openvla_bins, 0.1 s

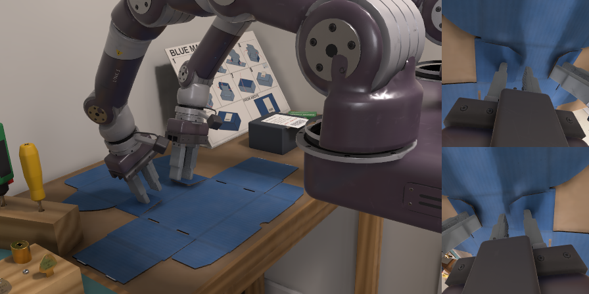R -90 61 1069, -15 98 9, 60 2 80, 30. L -153 93 990, 26 78 57, 55 -61 57, 30. Base. Camera 1300, -5 -94 -35

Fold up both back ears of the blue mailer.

129 119 128 128 128 128 81 125 121 123 128 128 128 80 128 128 128
